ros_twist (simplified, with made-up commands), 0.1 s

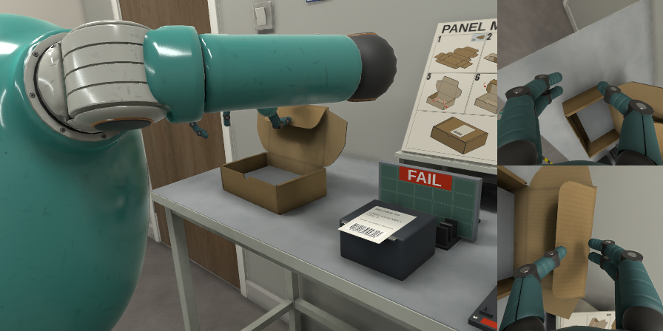R 587 25 1011, 87 28 -41, 39 11 91, 33, tips 0 -30 147, 12 20 147, -12 20 147. L 524 254 951, 34 1 -94, 84 -46 30, 52, tips 0 35 145, 12 -34 147, -12 -34 147. Base. Camera -134 -676 1192, 61 73 -31, 75 -66 -9

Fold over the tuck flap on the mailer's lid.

right_twist: {linear: {x: 0.000, y: -0.002, z: -0.012}, angular: {x: 0.00, y: 0.00, z: 0.00}}
right_gripper: {position: 0.039}
right_thumb: {thumb_x: 0.000, thumb_y: 0.016, thumb_z: 0.004}
right_index: {index_x: 0.000, index_y: 0.000, index_z: 0.000}
right_middle: {middle_x: 0.000, middle_y: 0.000, middle_z: 0.000}
left_twist: {linear: {x: 0.000, y: 0.000, z: 0.000}, angular: {x: 0.00, y: 0.00, z: 0.00}}
left_gripper: {position: 0.052}
left_thumb: {thumb_x: 0.000, thumb_y: 0.000, thumb_z: 0.000}
left_index: {index_x: 0.000, index_y: 0.000, index_z: 0.000}
left_middle: {middle_x: 0.000, middle_y: 0.000, middle_z: 0.000}
cmd_vel: {linear: {x: 0.000, y: 0.000}, angular: {z: 0.00}}
